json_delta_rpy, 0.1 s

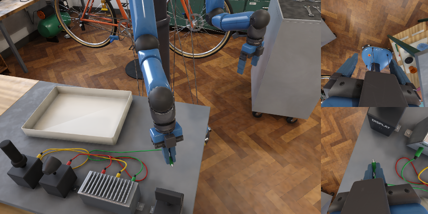R 577 -469 934, 26 -9 -96, -32 -95 0, 11. L 446 114 982, 0 0 -100, 0 -100 0, 94. Base. Camera 914 -737 1573, -59 43 -68, 61 79 -4

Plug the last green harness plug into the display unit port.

{"right": {"position": {"x": 12.8, "y": -5.3, "z": -0.2}, "rotation": {"roll": -0.1, "pitch": -0.4, "yaw": -6.4}, "grip": 0.00}}
